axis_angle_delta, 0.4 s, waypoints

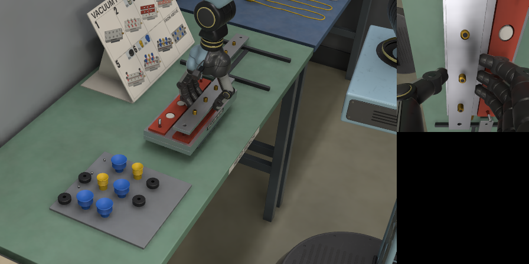R 555 75 104, 3 -1 -100, 99 -10 3, 45, tips 0 -36 176, 30 32 178, 0 32 178, -30 32 178. Base. Camera 105 1472 1144, 25 -75 -62, -93 -35 5

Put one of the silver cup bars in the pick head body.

position: 0.0 0.0 -0.9; gripper: 3.0; thumb: 0.0 1.4 -0.3; index: 0.0 -0.7 -0.2; middle: 0.0 -0.7 -0.2; ring: 0.0 -0.7 -0.1
base: 0.0 0.0 0.0
